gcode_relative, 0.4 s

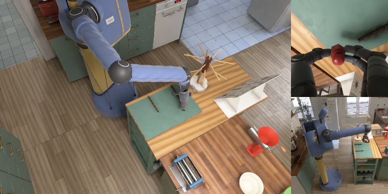R 870 -93 995, 15 8 -98, -50 87 0, 32, tips 0 -33 159, 15 21 160, -15 22 160. Base. Camera 1076 -909 2419, -28 42 -86, 80 60 3

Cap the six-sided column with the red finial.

G91 G1 X-20.3 Y21.2 Z96.0 A0.2 B1.9 C16.0 S16.9
M100 (thumb) 0.0 -1.0 0.2
M100 (index) 0.0 -1.0 -1.1
M100 (middle) 0.0 -0.8 -1.2
